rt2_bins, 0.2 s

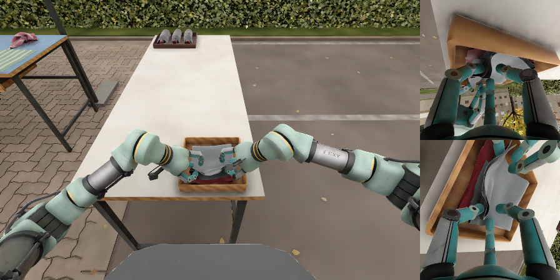R 532 -62 878, 34 50 -79, 92 0 40, 26, tips 0 -21 147, 18 10 147, -18 11 146. L 521 53 873, 34 -50 -80, 63 75 -20, 26, tips 0 21 147, 18 -10 146, -18 -10 147. Base. Head 0 45. Camera 108 0 1422, 70 0 -71, 0 -100 0

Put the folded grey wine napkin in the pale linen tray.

0 126 126 129 128 128 128 208 128 128 128 128 128 128 128 128 128 127 129 129 128 128 128 207 128 128 128 128 128 128 128 128 128 128 128 128 128 128
